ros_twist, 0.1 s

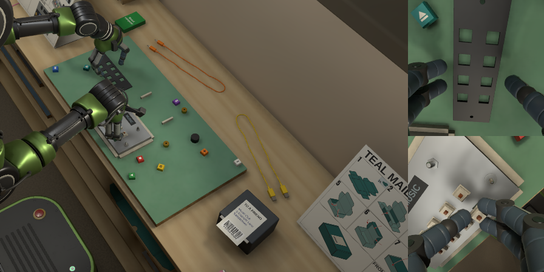R 391 -94 68, 0 0 -100, -69 -72 0, 7, tips 0 -14 145, 12 10 147, -12 10 147. L 513 151 55, 0 0 -100, 100 -1 0, 60, tips 0 39 145, 12 -38 146, -12 -38 147. Base. Camera -6 -851 1215, 42 42 -80, 80 -60 10

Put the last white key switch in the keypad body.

right_twist: {linear: {x: 0.000, y: 0.000, z: 0.000}, angular: {x: 0.00, y: 0.00, z: 0.00}}
right_gripper: {position: 0.000}
right_thumb: {thumb_x: 0.000, thumb_y: 0.000, thumb_z: 0.000}
right_index: {index_x: 0.000, index_y: 0.000, index_z: 0.000}
right_middle: {middle_x: 0.000, middle_y: 0.000, middle_z: 0.000}
left_twist: {linear: {x: 0.000, y: 0.000, z: 0.000}, angular: {x: 0.00, y: 0.00, z: 0.00}}
left_gripper: {position: 0.061}
left_thumb: {thumb_x: 0.000, thumb_y: 0.000, thumb_z: 0.000}
left_index: {index_x: 0.000, index_y: 0.000, index_z: 0.000}
left_middle: {middle_x: 0.000, middle_y: 0.000, middle_z: 0.000}
cmd_vel: {linear: {x: 0.000, y: 0.000}, angular: {z: 0.00}}
